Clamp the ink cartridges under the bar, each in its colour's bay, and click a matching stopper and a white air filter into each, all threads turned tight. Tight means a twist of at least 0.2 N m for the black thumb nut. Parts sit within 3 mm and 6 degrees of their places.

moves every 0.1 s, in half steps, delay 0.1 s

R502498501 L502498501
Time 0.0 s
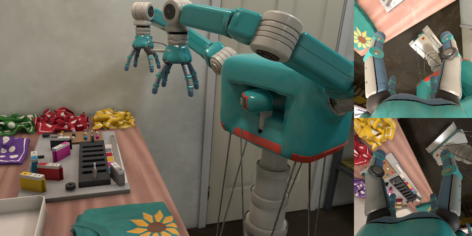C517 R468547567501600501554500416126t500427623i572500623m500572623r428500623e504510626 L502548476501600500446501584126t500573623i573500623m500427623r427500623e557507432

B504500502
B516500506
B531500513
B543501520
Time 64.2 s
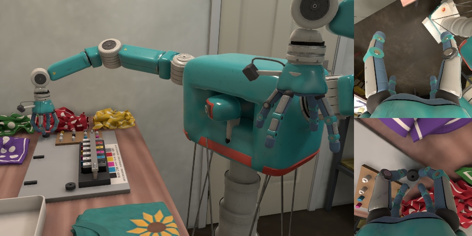C517 R371610549501600500490500599035t500476623i524500623m500524623r476500623e436534569 L556547381501600500437501577126t500573623i573500623m500427623r427500623e622514366

R501514498
R501516498
R503514500
R502508501
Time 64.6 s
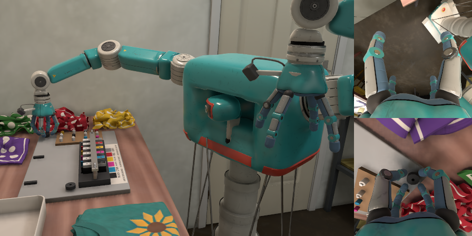C517 R371613549501600500490500599035t500476623i524500623m500524623r476500623e436535569 L556547381501600500437501577126t500573623i573500623m500427623r427500623e622514366

hold
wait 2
R502498501t500505500i495500500m500496500r504500500
R502500501
Rt500505500i495500500m500496500r504500500
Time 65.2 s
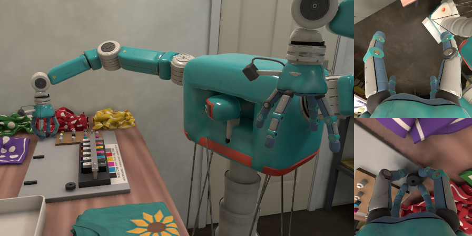C517 R371614549501600500490500599034t500477623i524500623m500524623r476500623e436536569 L556547381501600500437501577126t500573623i573500623m500427623r427500623e622514366

Rt500505500i495500500m500496500r505500500
Rt500505500i495500500m500496500
Rt500501500i495500500m500495500r505500500
Rt500502498i496500498m500496498r504500498
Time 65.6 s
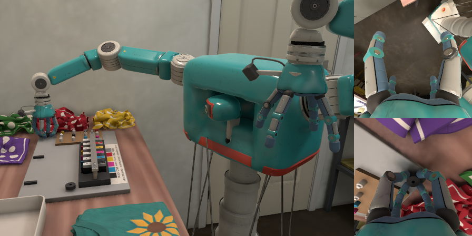C517 R371614549501600500490500599024t500482623i519500624m500520623r481500623e436536569 L556547381501600500437501577126t500573623i573500623m500427623r427500623e622514366

Rt500506497i491500496m500492496r508500496
Rt500508496i490500494m500490495r510500495
Rt500507497i490500495
R500488500t500510495i485500492m500485493r515500493
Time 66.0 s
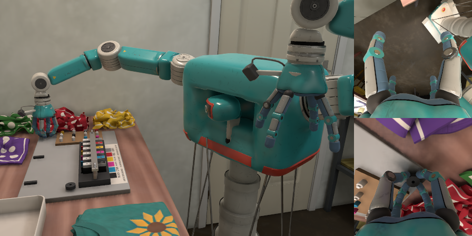C517 R371614549501600500490500599022t500483623i518500623m500519623r482500623e436536569 L556547381501600500437501577126t500573623i573500623m500427623r427500623e622514366

R500472500t500513493i480500489m500480489r520500489
R506450499502486501500t500514493
R515430496502462501500
R527422490500436500500i480500489
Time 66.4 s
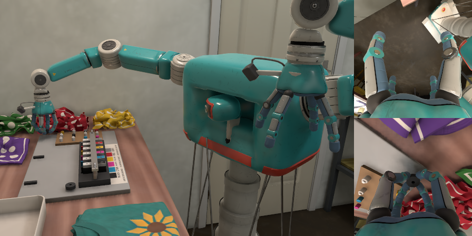C517 R371609549501600501486499599021t500484622i517500623m500518622r483500622e437534570 L556547381501600500437501577126t500573623i573500623m500427623r427500623e622514366

R544432482501414498500
R559452476503400500500
R570472471501398498500
R578486470501396498500
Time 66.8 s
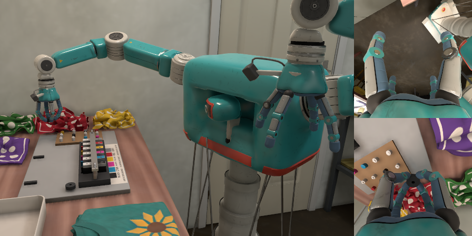C517 R380596545501600502433499574021t500484622i517500623m500518622r483500622e442526577 L556547381501600500437501577126t500573623i573500623m500427623r427500623e622514366

R578494470500398500500
R579498468500396497500e521488525
R576498468500396497500e517488517
R578498467500396497500
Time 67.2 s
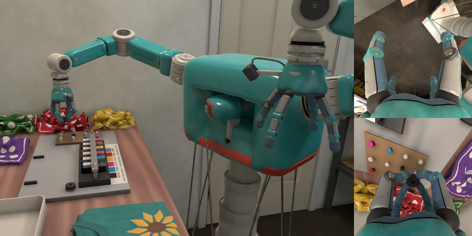C517 R396595538500600503400500507021t500484622i517500623m500518622r483500622e447523585 L556547381501600500437501577126t500573623i573500623m500427623r427500623e622514366

R579498468500396497500
R577498471500406497500
R574500472500418497500
R562502475500442497500
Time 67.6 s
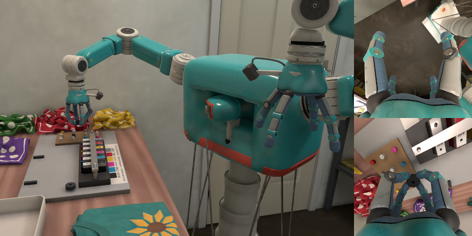C517 R413595531501600503423502436021t500484622i517500623m500518622r483500622e450522588 L556547381501600500437501577126t500573623i573500623m500427623r427500623e622514366

R547506482498468499500
R530504489500488500500
R512500496
hold
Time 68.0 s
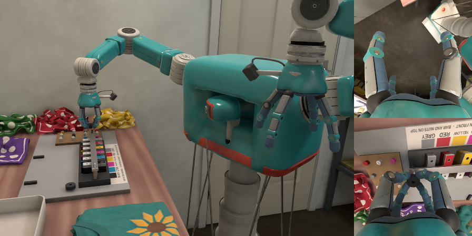C517 R423596527501600503444503417021t500484622i517500623m500518622r483500622e451522589 L556547381501600500437501577126t500573623i573500623m500427623r427500623e622514366

R500498500
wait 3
R500500500
hold
hold
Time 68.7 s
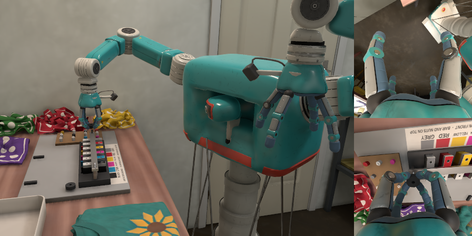C517 R423596526501600503444503417021t500484622i517500623m500518622r483500622e450522588 L556547381501600500437501577126t500573623i573500623m500427623r427500623e622514366

hold
R503500502498490499500
R503504502497482500500
R503508502
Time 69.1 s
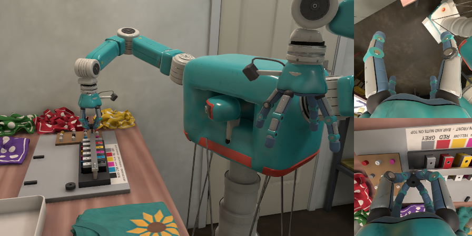C517 R423597526501600502448502414021t500484622i517500623m500518622r483500622e450522588 L556547381501600500437501577126t500573623i573500623m500427623r427500623e622514366

R502510501500496500500
R502512501
R502510501
R502506501
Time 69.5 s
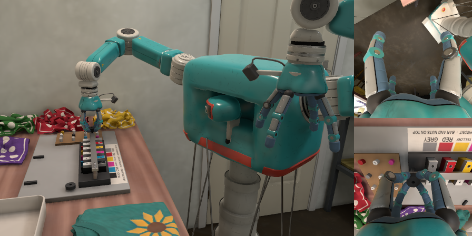C517 R424599527501600502451502413021t500484622i517500623m500518622r483500622e450523588 L556547381501600500437501577126t500573623i573500623m500427623r427500623e622514366

hold
hold
hold
R502500501500546500500
R502500501500594500500
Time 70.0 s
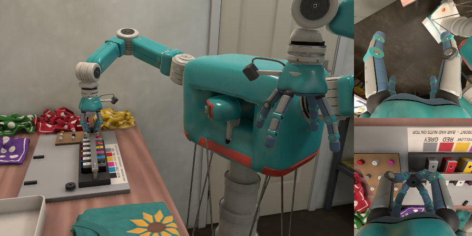C517 R424600527501600502448502415021t500484622i517500622m500518622r483500622e450523588 L556547381501600500437501577126t500573623i573500623m500427623r427500623e622514366

R500500500500612500500
R500500500500614500500e500494497
R500500500500616500500
R500500500500616500500
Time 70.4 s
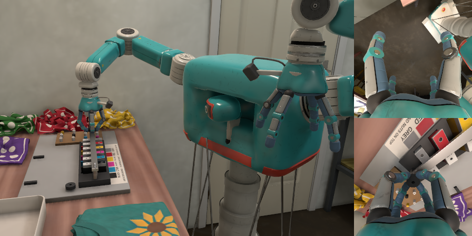C517 R424600526501600502402501479021t500484622i517500622m500518622r483500622e450523588 L556547381501600500437501577126t500573623i573500623m500427623r427500623e622514366

R500500500500614500500
R498500499500614500500
R498500499500616500500
R498500499500614500500
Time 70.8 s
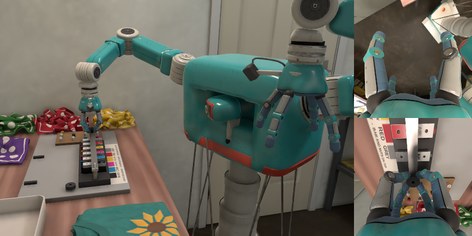C517 R424600526501600501419500559021t500484622i517500622m500518622r483500622e450523588 L556547381501600500437501577126t500573623i573500623m500427623r427500623e622514366

R500500500500616500500
R500500500500616500500
R499500502500616500500e501494498
R499500502500614500500
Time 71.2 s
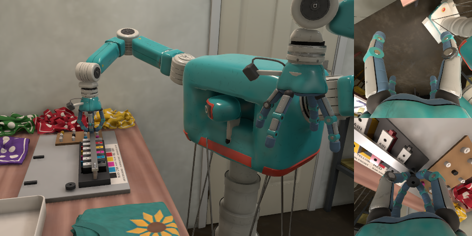C517 R423600526500600501490499600021t500484622i517500622m500518622r483500622e450523588 L556547381501600500437501577126t500573623i573500623m500427623r427500623e622514366

R499500502500614500500
R499500502500614500500
R499500502500616500500
R500500503502614501500
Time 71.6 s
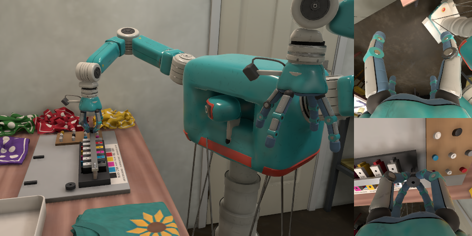C517 R423600526500600500568500573021t500484622i517500622m500518622r483500622e450522588 L556547381501600500437501577126t500573623i573500623m500427623r427500623e622514366

R500500503502614501500
R500502503501614498500
R500502503501614498500
R502500501500614500500e500494497
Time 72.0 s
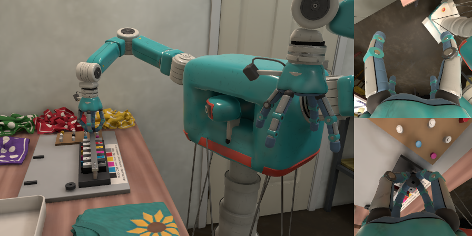C517 R423600527500600501600500497021t500484622i517500622m500518622r483500622e450523588 L556547381501600500437501577126t500573623i573500623m500427623r427500623e622514366

R502500501500614500500
R502500501500612500500
R502500501501614498500
R502500501501614498500
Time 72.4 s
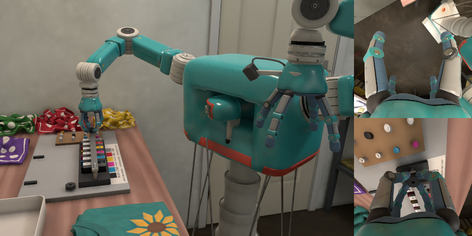C517 R423600527499600502565502424021t500484622i517500622m500518622r483500622e450522588 L556547381501600500437501577126t500573623i573500623m500427623r427500623e622514366

R502500501500614500500
R502500501502606501500
R502500501500566500500
R502500501500524500500
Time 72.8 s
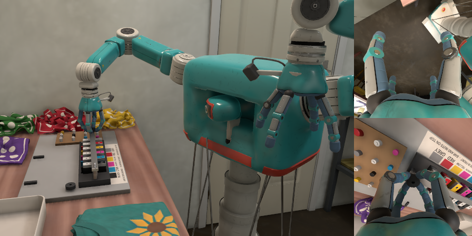C517 R424600527500600503492503400021t500484622i517500622m500518622r483500622e450522588 L556547381501600500437501577126t500573623i573500623m500427623r427500623e622514366

hold
hold
R502500501500496500500t500510496i485499493m500485493r515499493
R502500501500492500500t500503499i495500498m500495498r505500498
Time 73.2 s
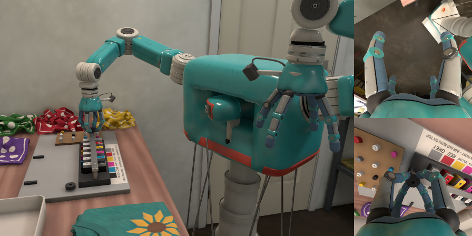C517 R424600527500600502488502401021t500484622i517500622m500518622r483500622e450522588 L556547381501600500437501577126t500573623i573500623m500427623r427500623e622514366

R502500501501492498500t500499500i501500500m500501500r499500500
R502500501501484498500t500498500i502500500m500502500r498500500
R502500501498446499500t500497500i503500500m500503500r497500500
R499500502498408499500t500496500i504500500m500504500r496500500
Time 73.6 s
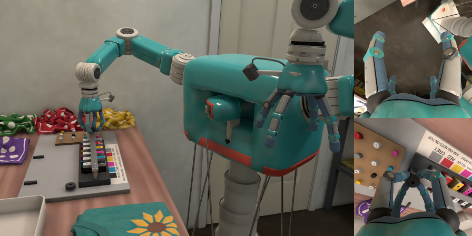C517 R424600527500600503499503400025t500481623i519500623m500520623r480500623e450523588 L556547381501600500437501577126t500573623i573500623m500427623r427500623e622514366

R499498502500390500500t500495500i505500500m500504500r496500500e502494501
R500496500499388502500m500503500
R501496498499384502500
R502498501500388500500t500499500
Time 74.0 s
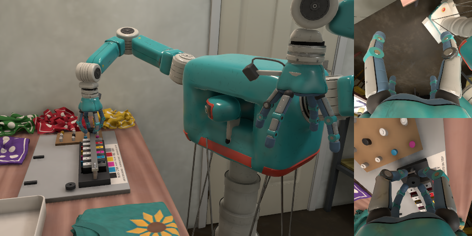C517 R423600527500600502572502430034t500476623i523500623m500524623r476500623e450522588 L556547381501600500437501577126t500573623i573500623m500427623r427500623e622514366

R500496500500388500500
R500498500500386500500
R500496500500386500500
R502498501500386500500
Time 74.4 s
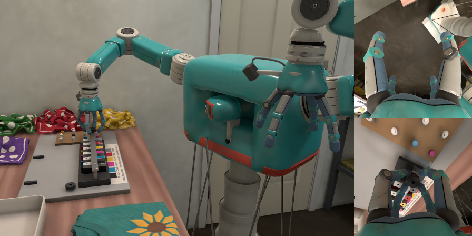C517 R423600526499600501600501506035t500476623i524500623m500525623r476500623e450523588 L556547381501600500437501577126t500573623i573500623m500427623r427500623e622514366

R502498501500386500500e502496501
R502496501500386500500
R500496500497388500500
R502498501498388499500
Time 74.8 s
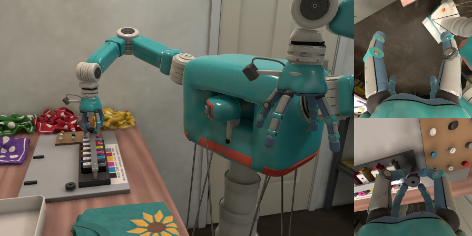C517 R423600526500600501561499579035t500476623i524500623m500525623r476500623e450522588 L556547381501600500437501577126t500573623i573500623m500427623r427500623e622514366

R500496500500386500500
R500496500500386500500
R500498500499388502500
R502498501499386502500e501494498
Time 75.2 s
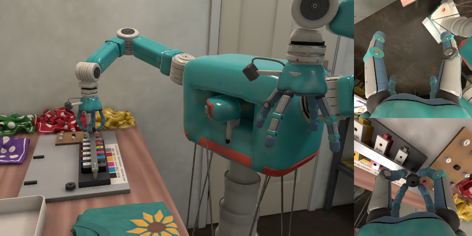C517 R423600526501600501482500598035t500476623i524500623m500525623r476500623e450523589 L556547381501600500437501577126t500573623i573500623m500427623r427500623e622514366

R502496501500386500500
R500496500500388500500
R502498501500388500500
R502498501500386500500
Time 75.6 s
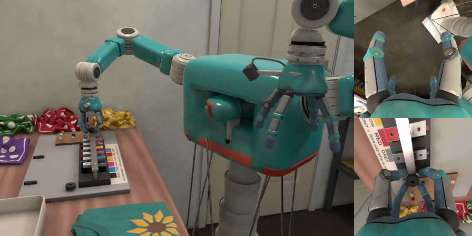C517 R423600526501600501415500553035t500476623i524500623m500525623r476500623e450522588 L556547381501600500437501577126t500573623i573500623m500427623r427500623e622514366

R502496501500384500500
R502498501500388500500
R502498501500388500500
R502498501500388500500
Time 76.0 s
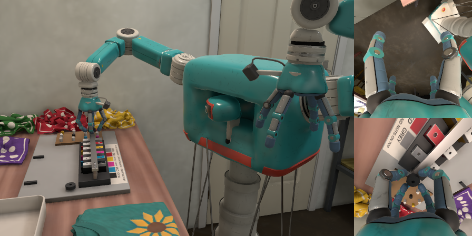C517 R424600527501600502404501472035t500476623i524500623m500525623r476500623e450523588 L556547381501600500437501577126t500573623i573500623m500427623r427500623e622514366

R502496501500386500500
R500496500500392500500e500494497
R499498502500434500500
R500498500500476500500
